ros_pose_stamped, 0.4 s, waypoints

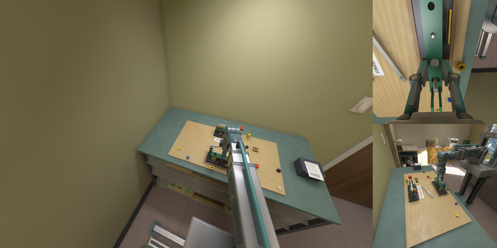R 567 139 109, 0 0 -100, -100 0 0, 28. Base. Camera 32 201 844, 68 27 -69, 37 -93 0
pose: {position: {x: 0.5673, y: 0.1392, z: 0.1094}, orientation: {x: 0.708, y: -0.706, z: 0.000, w: 0.000}}
gripper: {position: 0.0282}
base: {forward: 0.0000, left: 0.0000, turn_left: 0.000}

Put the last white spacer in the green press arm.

pose: {position: {x: 0.5616, y: 0.0724, z: 0.1294}, orientation: {x: 0.712, y: -0.703, z: -0.001, w: 0.001}}
gripper: {position: 0.0347}
base: {forward: 0.0000, left: 0.0002, turn_left: 0.000}
